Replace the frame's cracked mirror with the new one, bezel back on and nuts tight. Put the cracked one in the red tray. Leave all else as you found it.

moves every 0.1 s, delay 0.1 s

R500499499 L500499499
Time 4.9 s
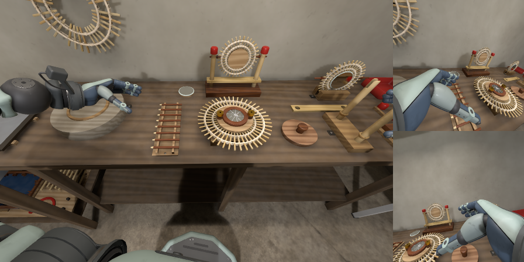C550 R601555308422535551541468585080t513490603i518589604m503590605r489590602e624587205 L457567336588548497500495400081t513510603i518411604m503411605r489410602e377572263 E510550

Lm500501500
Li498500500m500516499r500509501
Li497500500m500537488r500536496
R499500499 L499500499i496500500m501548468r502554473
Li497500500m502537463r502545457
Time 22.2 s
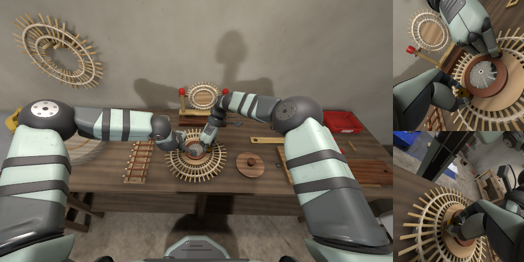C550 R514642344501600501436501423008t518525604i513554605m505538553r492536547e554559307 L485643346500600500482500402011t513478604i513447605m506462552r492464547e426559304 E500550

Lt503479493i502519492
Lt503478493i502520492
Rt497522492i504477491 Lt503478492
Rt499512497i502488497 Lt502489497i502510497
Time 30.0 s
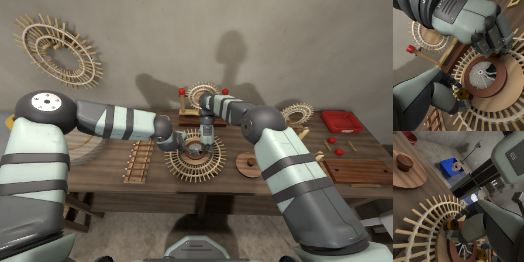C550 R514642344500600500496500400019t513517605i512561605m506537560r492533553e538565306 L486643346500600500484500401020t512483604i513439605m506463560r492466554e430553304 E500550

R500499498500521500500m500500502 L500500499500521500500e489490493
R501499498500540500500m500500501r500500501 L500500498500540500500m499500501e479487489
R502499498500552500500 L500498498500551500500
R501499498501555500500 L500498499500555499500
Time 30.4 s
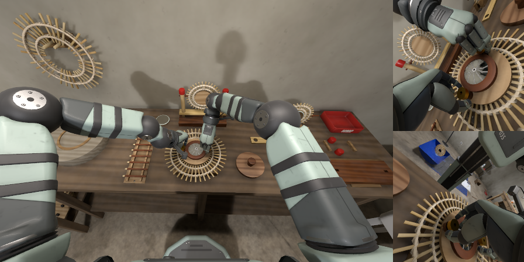C550 R514642344500600500459500409019t513517605i513561605m505536562r492534555e544562307 L485643346500600500448499414019t512483604i513439605m505463562r492467555e426550301 E500550

R501500498501557500500 L502499499500558499500
R501499499500557501500 L502499499501558499500
R501499500500557501500 L502499498500558499500
R500499500501557501500t500502500i500499500 L501500498499557499500
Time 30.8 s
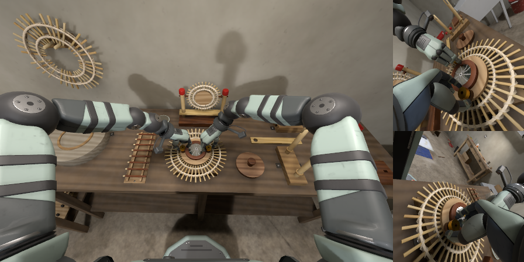C550 R514642344500600500405500469019t513517605i513561605m505536562r492534555e568556305 L486642346500600500402500480020t512483604i513438605m505463562r492467555e422552301 E500550

R500499499501557500500t500505500i500495500 L500500498500557499500t500496500i500504500
R500499499500557500500t500505500 L500500497500557499500
R500499499500557500500t500505500i500495500 L500499496500557500500i500504500
R500500500501557500500t500501500i500498500 L500499496500556500500t500497500i500504500
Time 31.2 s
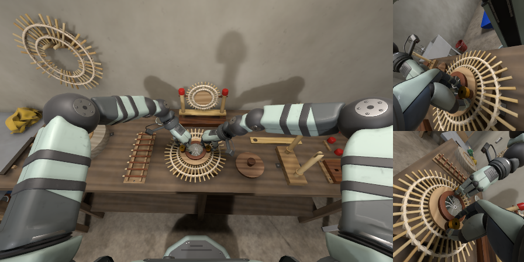C550 R514642344500600499413501549013t513521605i513558606m505536562r492534555e583554300 L486643346500600501420500560015t512480604i513441605m505463562r492467555e438557306 E500550

R501500500501555500500t500504499i500494499m500500499r500500499e478498508 L499500497500554500500t500497500i500504500
R501500500501552500500t500508498i501489497m500500497r500500497e467501512 L499500498499551500500t500500501
R501499500501540500500t501511497i502486496 L500499497499540500500t500498499i500503499
R502499499501521499500m500500497 L500499496500521500500t501493498i501507498m500500498r500499498
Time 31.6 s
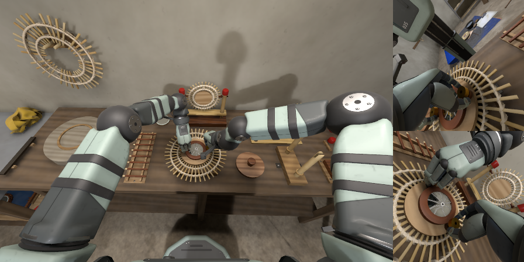C550 R514642344500600500476500597009t513524604i513557605m505536560r492534553e572552303 L486642345500600500489500599013t512479605i513444605m505463562r492467555e461568307 E500550

R502499499500497499500i501488497m500500497r500500498e498496499 L500499496500495500500m500500497r500500497
R501499499500471499500t500511497i501487497r500500498e514485491 L500498497500469501500t500497499i500503499
R501499498499453500500m500500497r500500498e523487488 L499498498500453501500t501493499i501504499m500500497r500500498
R501499498500445500500r500500498 L499498498500445501500t502491499i500505499r500500498
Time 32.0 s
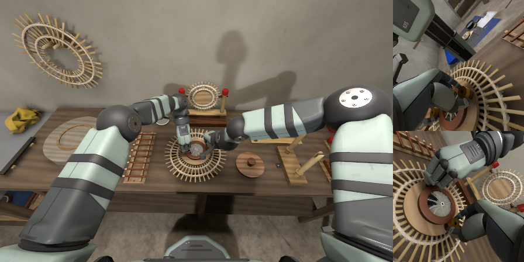C551 R514642344501600500456501590009t514525604i513557605m505536557r492534551e573549301 L486642345500600500467500595011t511479604i513447604m505463559r492466553e458566308 E500550

R500499499500442501500i502486496m500500497r500500498 L499498498500442501500t504489498i501506499m500500497r500500498
R500499499500441501500 L499498498500442500500t505488497i501506498r500500498
R500499498500441501500r500501498 L498498498500442500500t505486497i501507498m500500497r500500498e447487489
R499499498500442500500t498510497i502487496m500501499 L499498498500442500500r500500498
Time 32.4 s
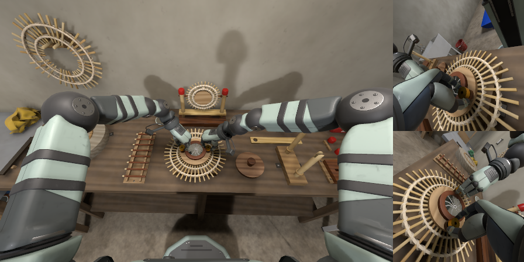C551 R514642344501600500404501529009t514525604i513556605m505536554r492534549e579549299 L486642346500600501409500541010t510478604i513448604m505463556r492466550e438556306 E500550

R499499498500442500500 L499498497500441501500t506487497m501500498r500499498
R500499497500443500500 L499498497500441500500t506488497m500499498
R501499497500443500500t499512497i502489497m500501499r500501499 L500498497500441500500r500499499e483496492
R500499497499443500500 L500498496500442500500
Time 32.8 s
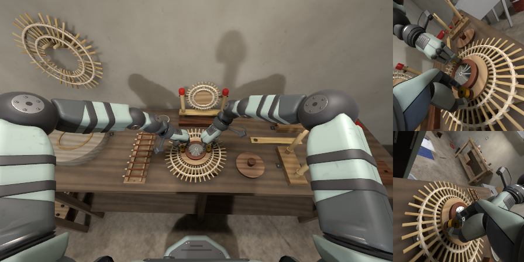C551 R514642344501600501414501448010t513524604i513555605m505537553r492535548e565554305 L485643346500600500409500460010t510477604i513447605m505463554r492465548e422552300 E500550

R500499497499443500500 L501498496500443500500
R501499496499446500500 L501498497500446500500r500499499e527498509
R501498496500452500500t499510497i501492498 L502497497501452500500t504492498i501507498
R501499496500469500500t499503499i500498499 L502497498501469500500t501497499i500502499
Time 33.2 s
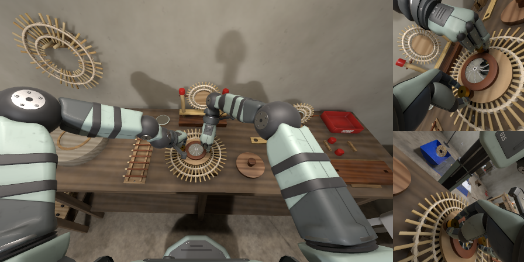C551 R515642344500600500485500401011t514523604i513554605m505538552r492536547e542565307 L485643346500600499472499404010t512477604i513446605m505462553r492464547e429549302 E500550

R501499497500487500500t499500500i500501500 L503497498501486500500t499500500i500499500r500501501
Rt499500500 Lt500501500r500501501
Rt500499500i500501500 Li500499500
Ri500501500 Lt501501500
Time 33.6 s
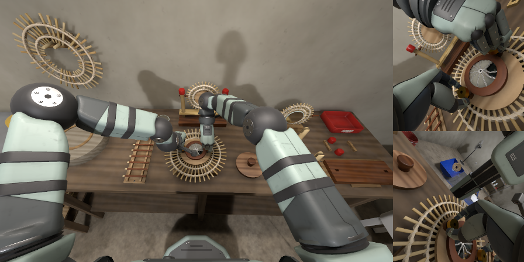C550 R514642344500600500497500400013t514521605i513556605m505538552r492536547e539566307 L485642346500600500484500401013t510478604i512444605m505462553r492465548e433549303 E500550

Rt500498500i500503500 Lt501503500i500498500
Rt500497500i500504500 Lt501504500i500496500
Rt500497500 Lt501504500
Rm500499502r500499502 Lt501502500m500501503r500501503
R500499498500511500500t500499500i500502500m500499506r500499504 L500500499500511500500m500501506r500501505
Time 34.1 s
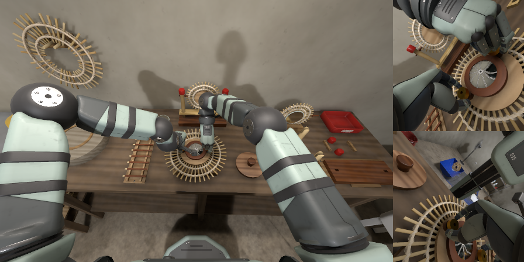C550 R514642344500600500497500400018t514518605i513559605m505538552r492536547e539566307 L485642346500600500484500401018t511482604i512441605m505462553r492465548e433549303 E500550

R500499498500530500500t499499500m500499507r500500505 L500500499500530500500t501500500i500499500m500501506e481493492
R500499498500545500500m500499506r500499505 L499499499500545500500m500500505r500500504e478491490
R501499498500553500500t499500500m500500504r500499504 L501498499500553499500m500500502r500500503
R501499498501556500500m500500503r500499503 L502498499500556499500m500500502
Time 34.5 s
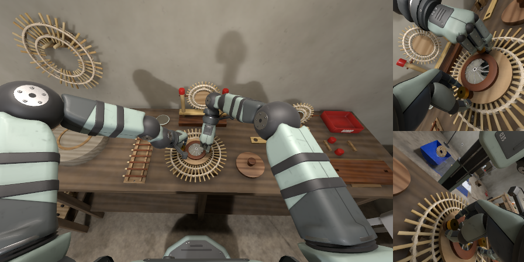C550 R514642344500600500460500408019t513517605i513561605m505537559r492535552e547562307 L485642346499600500449499414019t512483604i512439605m505464559r492466553e427546300 E500550

R501499499501557500500 L502499500500557499500m500500502
R500499499501557501500r500500501e551487490 L501500500500557499500
R500500499500557501500 L501500499500558499500
R501499499500557501500t500503500i499499500 L501500497500558499500t500498500i500502500
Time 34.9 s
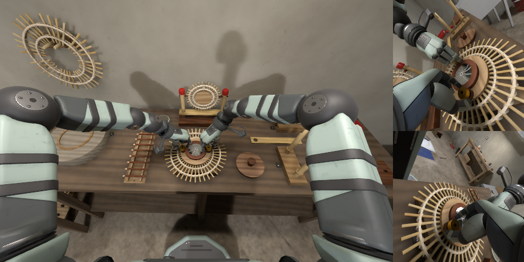C550 R514642344501600500403501477019t513517605i513561605m505537562r492534555e573552303 L485642346500600500401500488019t512483604i513439605m505464562r492466555e428551302 E500550

R500499500501557500500t500506500i499496500 L501499497500557499500t500496500i500504500
R500499500501557500500 L500499496499556499500
R500499499501557500500t500505500i500496500e501495498 L500500497499557500500t500496500i500504500
R500499499501556500500i500496500 L499500497500557500500t500497500i500504500
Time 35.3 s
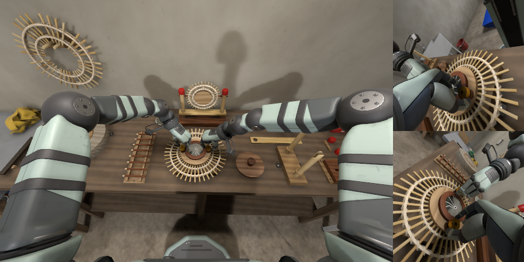C550 R514642344501600500412501547013t513522605i512559605m505537562r492534555e579549299 L485642346500600500418500557015t512480604i513441605m505464562r492466555e440557307 E500550

R501499500501553500500i501498500e473498508 L500499497500553499500t500501500i500502500
R501499500501549500500t500505498i501493498m500500499r500500499 L500499497500548499500t501497499i501503499
R501499500501534500500t501510497i502489497m500500497r500500497 L499499496500532500500t501493498i501507498m500500498r500500498
R501499500501513500500t501511497i501487497 L499499496m500500497
